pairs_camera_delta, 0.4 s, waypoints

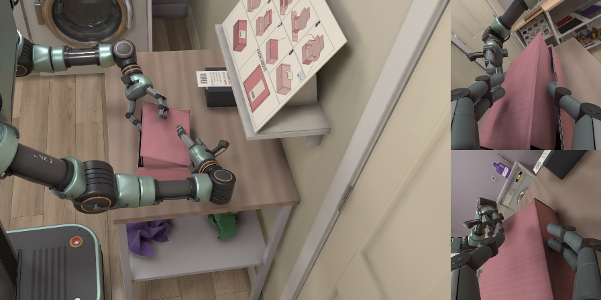R -106 -37 1424, -40 -55 73, 51 53 68, 61, tips 0 -39 146, 12 38 147, -12 40 146. L -219 -88 1442, 38 87 -31, -85 46 26, 60, tips 0 39 146, 12 -38 147, -12 -38 147. Base. Camera 1967, 10 -64 -76

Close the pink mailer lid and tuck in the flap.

R: position x=-2 y=-3 z=+2 rotation rx=+0.1 ry=-0.5 rz=+0.3 grip=-3 thumb thumb_x=+0 thumb_y=+0 thumb_z=+0 index index_x=+0 index_y=+0 index_z=+0 middle middle_x=+0 middle_y=-6 middle_z=+0 | L: position x=+1 y=-2 z=+3 rotation rx=+0.3 ry=+0.2 rz=-0.1 grip=-1 thumb thumb_x=+0 thumb_y=-1 thumb_z=+0 index index_x=+0 index_y=+0 index_z=+0 middle middle_x=+0 middle_y=+0 middle_z=+0 | base forward=+0 left=+0 turn_left=+0.0
